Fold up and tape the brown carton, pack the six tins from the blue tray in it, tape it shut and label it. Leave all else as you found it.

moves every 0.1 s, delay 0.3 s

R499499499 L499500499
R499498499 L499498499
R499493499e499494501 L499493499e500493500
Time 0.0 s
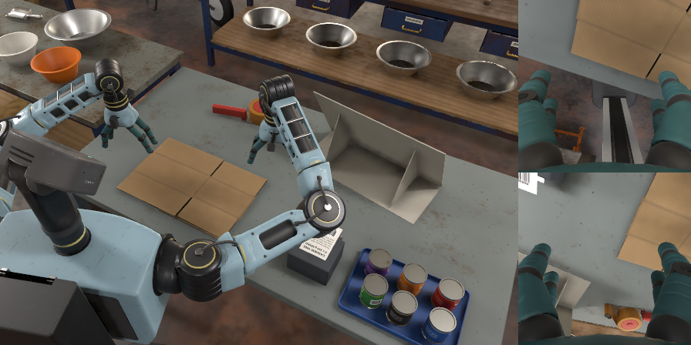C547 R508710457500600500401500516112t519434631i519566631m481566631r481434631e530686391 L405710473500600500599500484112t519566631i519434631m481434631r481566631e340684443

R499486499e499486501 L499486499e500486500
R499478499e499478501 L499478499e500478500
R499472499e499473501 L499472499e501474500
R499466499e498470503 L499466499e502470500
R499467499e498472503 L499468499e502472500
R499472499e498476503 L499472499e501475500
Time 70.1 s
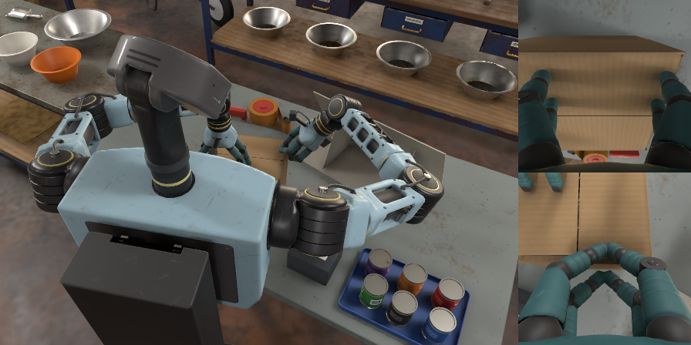C547 R517717470438578510516499599000t519497630i519506632m481504631r481495631e577672393 L472715458500600500401500516112t518566631i519434631m481434632r481566631e397665445

R501478506 L498478493t500500499i500499500m500502500
R501477509 L497477490
R501476511 L497478487
R500471510 L496479483
R500464507e498483511 L496477480m500499499r500501500
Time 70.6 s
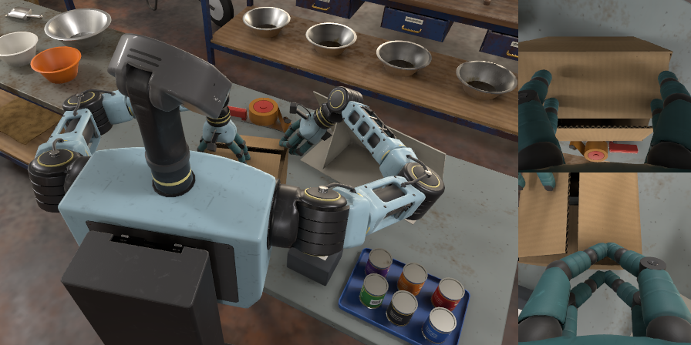C547 R517711472439579510516500599000t519497630i519506632m481504631r481495631e577671394 L472709457500600500401500516112t518566632i519434631m481435632r481566631e397663446

R500455503e499481510 L496464482m500498499e498473504
R500451501e500479509 L497453485r500501499e498457504
R499463500e499487506 L498461490e499460503
R499481499
hold
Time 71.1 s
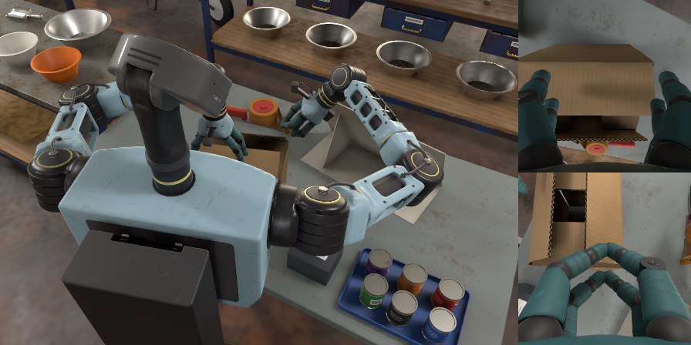C547 R518697476439579510516500599000t519497630i519506632m481504631r481495631e576665398 L471697450500600500401500516112t518566631i519434631m481435631r481566632e396659447

hold
hold
hold
hold
R515498494507490495500t500517489i500468477m500471479r500529480 L499499503503506496500t500495500i500505500m500505500r500495500
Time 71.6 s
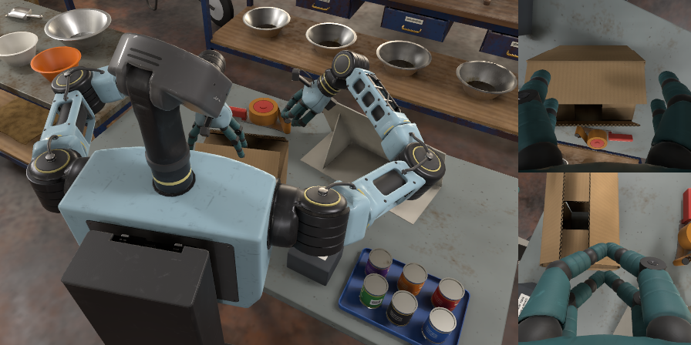C547 R518690476439579510516500599000t519497630i519506632m481504631r481495631e576662399 L471689448500600500401500516112t518566631i519434631m481434631r481566631e396648447

R530497490514479491500t500501497i500487490m500490492r500510492 L499499507505513492500
R542496486518471487500t499484501i500512498m500514499r500486499 L499499510506518490500t500495500m500505500r500495500
R545496485519468487500t499479502i500522500m500523501r500478501 L499499511507520490500t500495500i500504500m500505500r500495500
R546496485518467486500t500481502r500479502 L499500511508520490500t500495500i500504500m500505500r500495500
R545496485517467487500t500487501i500515501m500515501 L500500511509520490500i500504500
R545496485516466487500 L500499511509519490500i500503501m500503501r500497501
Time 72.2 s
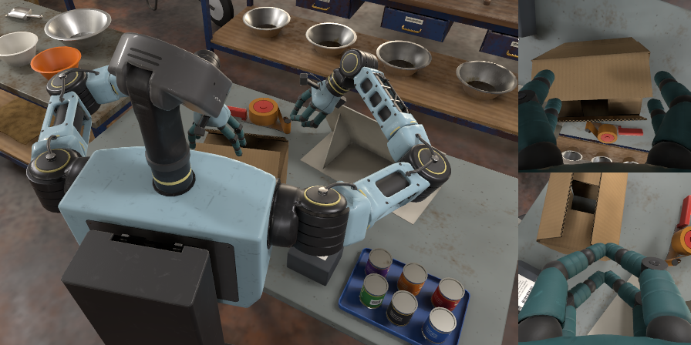C547 R526689473444582509496487599000t519493629i519507630m481506630r481493629e578661396 L471689451507600504404506528107t518561631i519438631m481439631r481561631e392649447

R545496485516466487500 L499499511510519491500t500492501i500511502m500512502r500488502
R546496485515465487500 L499499511511519491500t501500500i500501500m500500499r500500499
R546496485513464486500 L499500511511518491500t500501500m500498499r500502499
R546496485512464487500 L499500511512518491500
R545496485511464487500e506489490 L499500511512518492500i500498499
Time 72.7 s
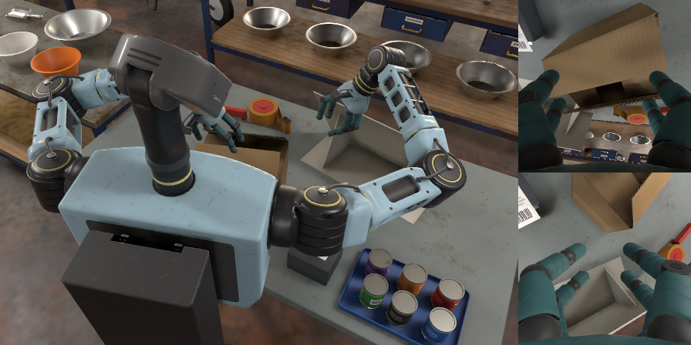C547 R546688467456589507447468578039t519472631i519528631m481528631r481473631e583658390 L471689456523597511418513556094t518555631i519444632m481446632r481554632e384652444

R545496485510463487500 L499500511513518492500
R545496485509463487500 L499500511514517493500
R545496485508463488500 L499499511515517493500
R545496485507463488500 L500499510514516493500
R546496485506462488500 L500499507510511495500
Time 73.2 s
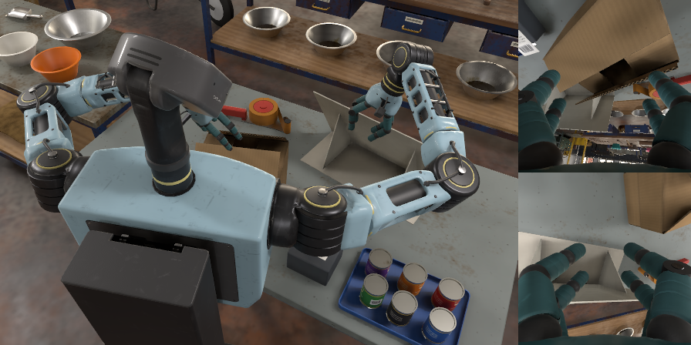C547 R565687462468595505413469538040t519472631i519528631m481528631r481472631e586654385 L472689461538591519437511577095t518556631i519444632m481445631r481556631e376655440

R546496485504462488500 L499500503
R545496485503462488500
R545497485502462488500
R545497485501462489500
R542497485500464489500
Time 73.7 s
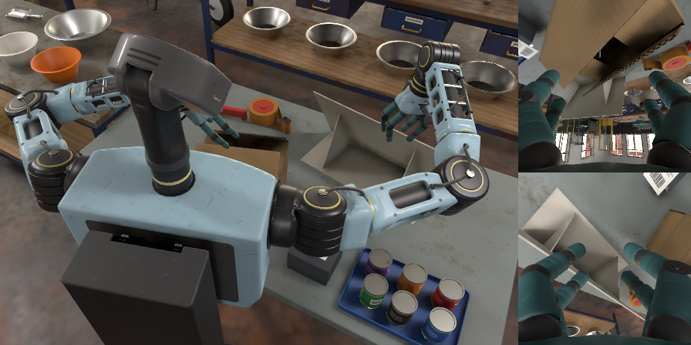C547 R587685456484599502404485476040t519472631i519528631m481528631r481472631e588652381 L472689466551582525456499590095t518556631i519444631m481444631r481556631e370657437

R529497489500475492500
R515498494500487495500
hold
hold
R498499499
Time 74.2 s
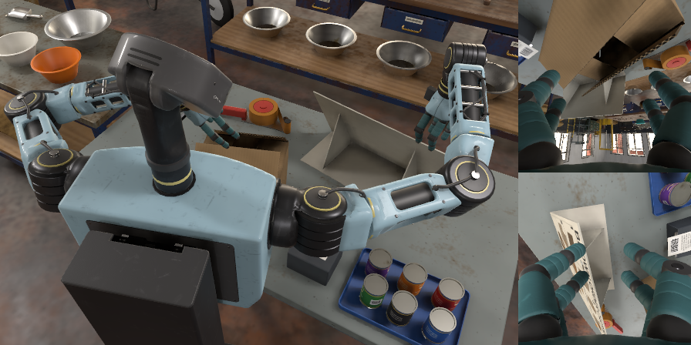C547 R606684450498600500429498430040t519472631i519528631m481528631r481472631e589650379 L472689466551582526456499590095t518556631i519444631m481444631r481556631e370657437

hold
B504504505
B511511515
B520519526
B527527536
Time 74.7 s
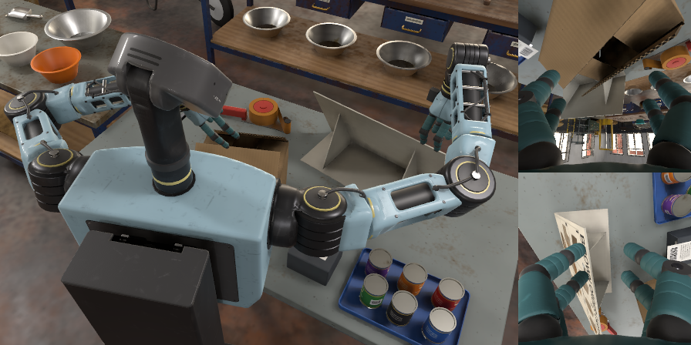C547 R607684450500600500431500427040t519472631i519528631m481528631r481472631e589650378 L472689466551582525456499590095t518556631i519444631m481444631r481556631e370657437

B534535545
B539541552
B544545558
B546548562
B548550565
